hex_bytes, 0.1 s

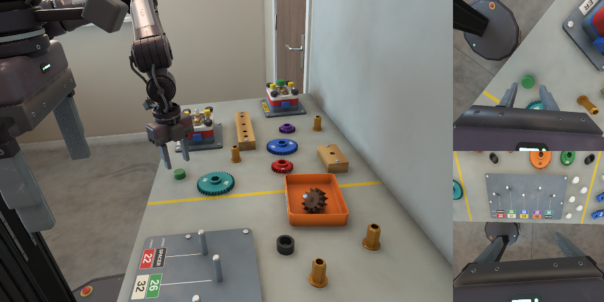R -180 156 253, 0 100 0, 14 0 -99, 110. L -174 416 711, 1 100 1, 78 -1 62, 46. Base. Camera 470, -4 49 87, 100 9 0

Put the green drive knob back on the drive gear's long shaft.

8008008008008008000007FE800844800800800942800800800
